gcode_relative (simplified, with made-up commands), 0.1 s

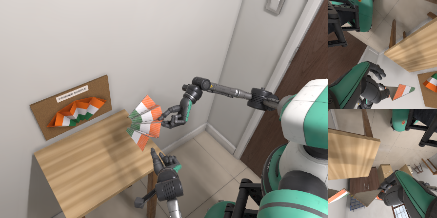R 545 -41 239, 65 76 -2, -47 38 -80, 0, tips 14 41 123, 21 52 125, 6 50 125, -10 43 56, -22 42 51. L 489 109 240, 74 -67 -9, 38 30 87, 33, tips 15 -23 124, 24 -71 126, 6 -71 125, -10 -40 66, -21 -39 59. Base. Camera 292 558 1002, 26 -63 -73, -90 -44 6

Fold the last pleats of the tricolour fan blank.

T1 G91 G1 X0.0 Y2.2 Z2.8 A-3.9 B-0.3 C0.6 S0.0
T1 M100 (index) -0.7 -0.6 -0.9
T2 G91 G1 X-0.7 Y-1.7 Z-2.6 A3.0 B-2.2 C-0.2 S33.0
